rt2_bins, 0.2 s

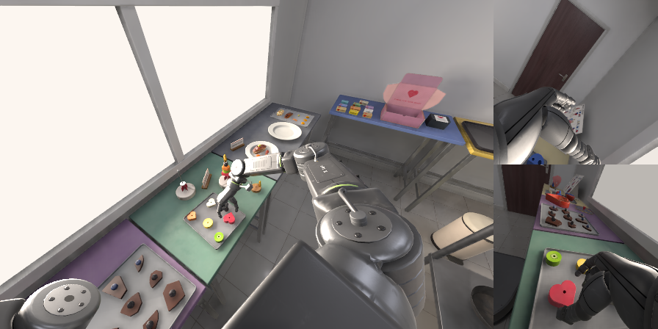R 452 -260 47, -32 11 -94, 33 95 0, 39, tips 13 4 104, 13 74 105, 5 37 62, -8 34 56, -17 32 51. L 360 505 537, 68 70 -22, 72 -69 5, 81, tips 13 10 103, 18 -89 104, 3 -90 105, -11 -90 102, -24 -88 86. Base. Head -42 43. Camera 115 -57 690, 54 -49 -68, -68 -74 0

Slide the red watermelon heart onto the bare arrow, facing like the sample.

0 126 131 117 128 128 128 133 128 128 128 128 128 128 128 128 128 128 128 128 128 128 128 128 128 128 128 128 128 0 128 128 128 128 128 128 128 128 128 128 128 128 128 128 128 128 128 128 128 128
